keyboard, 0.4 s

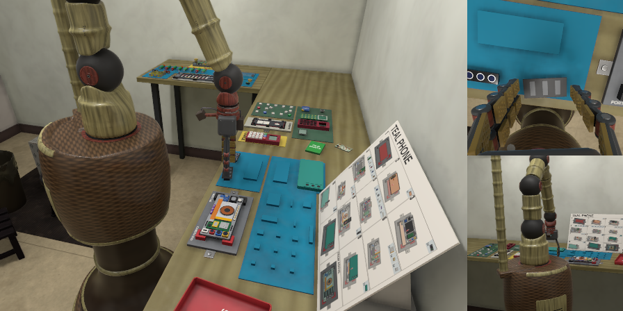R -10 536 851, 0 100 0, -6 0 -100, 74. Camera 577, 1 51 86, 100 -2 0

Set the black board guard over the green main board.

> d1 f18
